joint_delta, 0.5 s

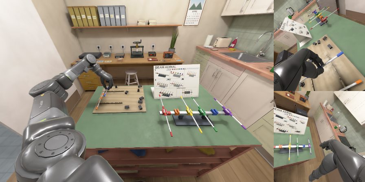R joints 130 28 -72 81 -92 109 -127, 445 -129 519, 0 0 -100, 100 0 0, 96, tips 15 -12 123, 21 106 124, 4 106 125, -13 107 122, -28 104 102. L joints 67 81 -54 60 113 -93 -70, 381 593 152, -12 0 -99, -62 78 8, 6, tips 15 -36 125, 24 -56 126, 6 -58 126, -10 -42 57, -22 -41 52. Torso joints 312. Base. Head 38 36. Camera 74 57 557, 62 50 -61, 62 -79 -2

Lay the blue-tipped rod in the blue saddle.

R500499500500500500500500 L458511515738532644670494t502480493i498509497m500511496r500500500l500500500 B500500500
